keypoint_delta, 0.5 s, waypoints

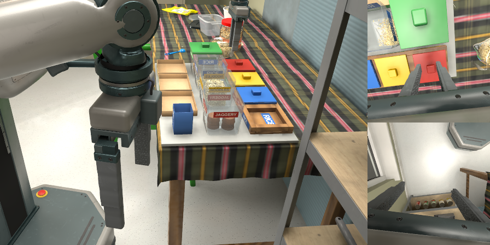R -67 362 401, 0 100 0, 17 0 99, 128. L 222 475 1378, -1 100 -1, -10 1 99, 40. Base. Camera 607, 2 52 85, 100 -4 0

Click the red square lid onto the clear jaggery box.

R500500500499500500500500500 L530538504504499501504500501 B500500500
